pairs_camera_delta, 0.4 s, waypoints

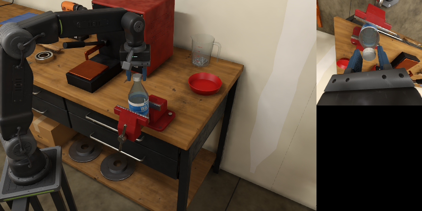R -73 -104 948, 0 78 62, -100 1 0, 41. Camera 767, 0 -78 -62

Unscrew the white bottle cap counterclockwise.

position x=+0 y=+0 z=+0 rotation rx=+0.0 ry=+32.2 rz=+25.6 grip=-24
